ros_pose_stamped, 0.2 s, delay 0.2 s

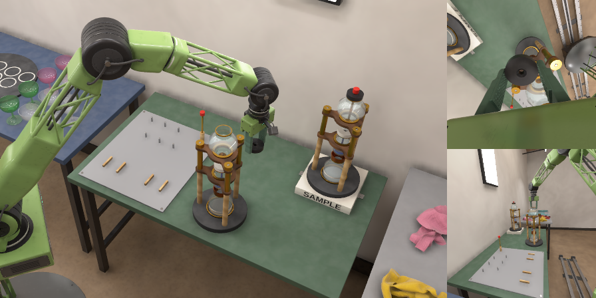R 882 -133 387, 0 0 -100, -90 -43 0, 57. Base. Camera 293 -1223 1556, 29 66 -69, 93 -37 4
pose: {position: {x: 0.8820, y: -0.1334, z: 0.3868}, orientation: {x: 0.845, y: -0.535, z: 0.002, w: 0.001}}
gripper: {position: 0.0567}
base: {forward: 0.0000, left: 0.0000, turn_left: 0.000}

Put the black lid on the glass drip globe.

pose: {position: {x: 0.8280, y: -0.0769, z: 0.4579}, orientation: {x: 0.845, y: -0.535, z: -0.001, w: 0.001}}
gripper: {position: 0.0509}
